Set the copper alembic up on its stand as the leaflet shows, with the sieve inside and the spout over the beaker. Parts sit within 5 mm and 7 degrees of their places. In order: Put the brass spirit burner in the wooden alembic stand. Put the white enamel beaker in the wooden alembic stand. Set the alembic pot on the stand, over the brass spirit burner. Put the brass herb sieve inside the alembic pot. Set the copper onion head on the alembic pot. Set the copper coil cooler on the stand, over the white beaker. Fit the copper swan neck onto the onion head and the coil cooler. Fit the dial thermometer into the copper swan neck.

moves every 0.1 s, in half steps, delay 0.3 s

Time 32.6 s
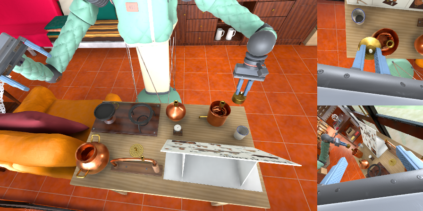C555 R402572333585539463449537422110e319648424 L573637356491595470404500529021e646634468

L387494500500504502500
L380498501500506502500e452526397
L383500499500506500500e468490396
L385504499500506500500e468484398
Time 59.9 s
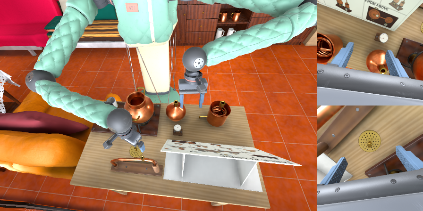C555 R455674313500600501416499554110e347622379 L524645345499595469400500503072e641575407

hold
R500498502
hold
hold
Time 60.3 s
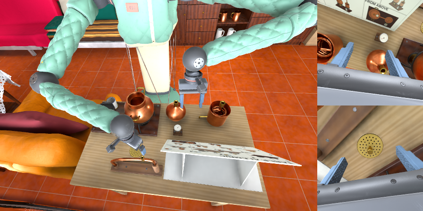C555 R455680313500600500416500554110e347624380 L524645345499595469400500503072e641575407

hold
R498506502500500500460
R498516502500500500460
R498528502500500500460
R498530502500500500460
R498528502500500500475
R498518502
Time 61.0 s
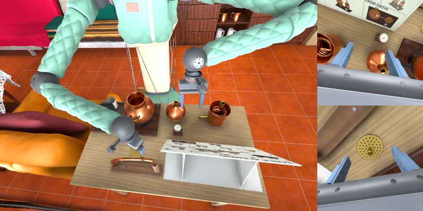C555 R455683313500600500416500554071e348626381 L524645345499595469400500503072e641575407

R500508502
hold
hold
R498498502
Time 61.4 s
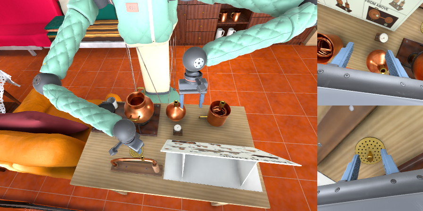C555 R455688313500600500416500554046e348628381 L524645345499595469400500503072e641575407

R498498502498500500460
hold
hold
hold
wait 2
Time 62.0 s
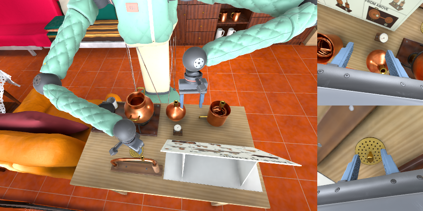C555 R455688313500600500416500554025e348628381 L524645345499595469400500503072e641575407

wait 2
R498486502 L494496509500504500484
R498470502500496500500 L489496518500510500500
R500444502500490500500 L480496535502518500500
R500422502500482500500 L472496550502524500500
